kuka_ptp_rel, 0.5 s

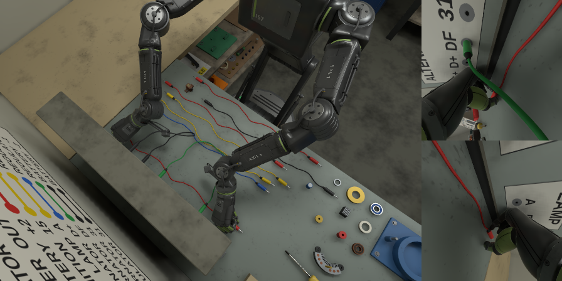R joints 83 17 -116 56 41 -64 51, 672 -254 13, 3 -64 -77, 100 3 1, 18, tips 13 23 125, 15 69 126, 6 43 74, -10 40 67, -21 39 59. L joints 86 19 -122 57 45 -62 54, 668 293 13, -1 64 -76, -100 -3 -1, 5, tips 14 -33 125, 15 -61 126, 7 -44 74, -10 -40 66, -21 -39 59. Torso joints 457. Base. Camera 732 302 922, -26 -27 -93, -64 77 -5

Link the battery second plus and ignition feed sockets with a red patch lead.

R: PTP_REL {A1 0.02, A2 0.15, A3 -0.01, A4 0.39, A5 -0.16, A6 -0.15, A7 0.25}
R: GRIP(1.9)
R: SET_thumb({thumb_x -0.5, thumb_y 9.1, thumb_z -0.6})
R: SET_index({index_x 1.0, index_y -11.3, index_z 0.1})
L: PTP_REL {A1 0.11, A2 0.12, A3 -0.03, A4 0.33, A5 -0.08, A6 -0.13, A7 0.16}
L: GRIP(0.4)
L: SET_thumb({thumb_x 0.2, thumb_y -9.1, thumb_z -3.2})
L: SET_index({index_x 1.4, index_y 8.1, index_z -3.0})
L: SET_middle({middle_x 0.0, middle_y 0.0, middle_z -2.1})
L: SET_ring({ring_x 0.1, ring_y 0.8, ring_z -1.7})
L: SET_little({little_x 0.2, little_y 0.0, little_z -2.0})
SET_base({forward 0.4, left 0.0, turn_left 0.03})
